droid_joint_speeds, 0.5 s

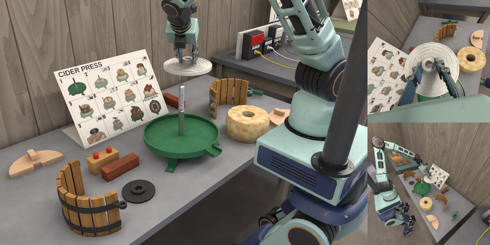R joints -75 34 -73 114 -5 36 71, 528 -18 314, 35 -53 -77, -83 -56 0, 38. Torso joints 355. Base. Camera -253 772 671, 62 -61 -49, -70 -71 1

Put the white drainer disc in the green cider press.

[-0.59, 0.11, -0.14, 0.03, 0.08, 0.37, 0.40, 1.00, 0.000, 0.000, 0.000, 0.000]
